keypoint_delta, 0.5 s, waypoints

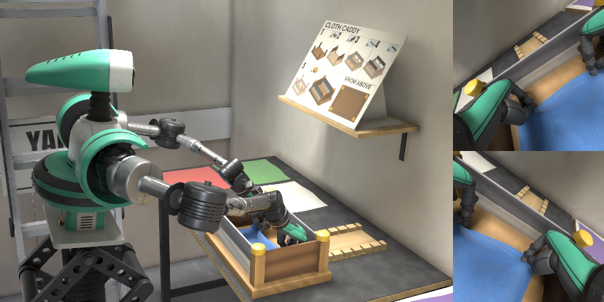R 186 807 1375, -13 99 7, 91 9 40, 0, tips 13 54 117, 22 43 123, 6 60 122, -10 43 56, -22 42 51. L 120 806 1527, -3 99 -14, -92 -8 -38, 0, tips 13 -48 120, 25 -48 125, 6 -62 122, -10 -43 56, -22 -42 51. Base. Camera 1660, 1 34 94, 100 -2 0

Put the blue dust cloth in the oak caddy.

R500500499475497489526502510t502470507i503523503m500509503r500498509l501498507 L500500501473497489528502511t503527505i500479500m501492503r500502509l500502505 B500500500
